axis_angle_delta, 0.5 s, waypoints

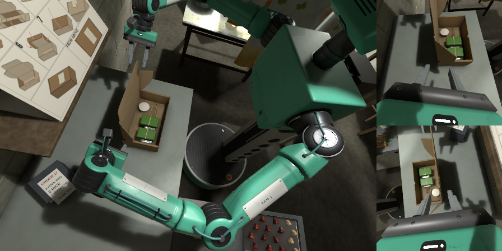R 648 -117 311, 12 48 -87, 98 -18 3, 43. L 703 195 211, -10 -63 -77, -93 33 -15, 49. Base. Camera 594 409 876, -22 -41 -88, -97 4 23

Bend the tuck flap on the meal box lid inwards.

right position: 0.6 2.0 -3.5; rotation: 0.22 0.96 -0.18 2.0; gripper: 0.0
left position: -0.2 -0.9 -0.6; rotation: -0.13 -0.44 -0.89 2.5
base: 0.0 0.0 0.0
